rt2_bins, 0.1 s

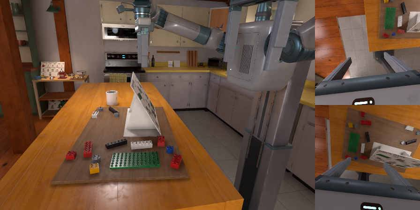R 603 15 1347, 0 0 -100, 0 -100 0, 128. L 417 427 1396, 1 -2 -100, 4 -100 2, 128. Base. Camera 702 809 1430, -20 -93 -32, -98 20 3

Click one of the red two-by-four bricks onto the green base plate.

0 128 128 128 128 128 128 0 126 135 122 126 128 132 0 128 128 128
